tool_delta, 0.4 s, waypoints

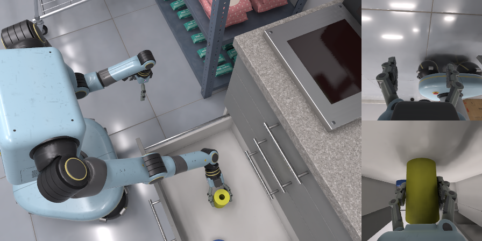R 181 1395 199, 27 64 -72, 94 0 35, 67. L -217 1332 736, -29 95 -12, 40 0 -92, 104. Camera 1443, 0 92 39, 100 0 0

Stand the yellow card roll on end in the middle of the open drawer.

R502499501500501500522 L500500500
